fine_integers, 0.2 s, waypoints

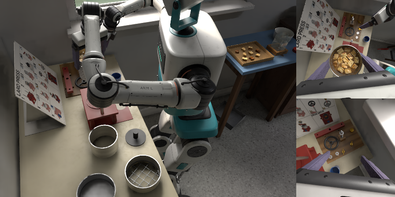R 420 -371 163, 32 -11 -94, -33 -94 0, 128. L 437 -64 338, 16 -21 -96, -79 -61 0, 110. Base. Camera 284 798 997, -8 -69 -72, -100 8 4
42038,-37066,16275,29952,-5088,5291,12800,43723,-6388,33849,26875,-13290,3670,10975,0,0,0

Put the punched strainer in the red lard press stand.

42024,-37054,16301,29955,-5088,5300,12800,43239,-7651,28808,26333,-14109,3606,9500,-2,5,-1
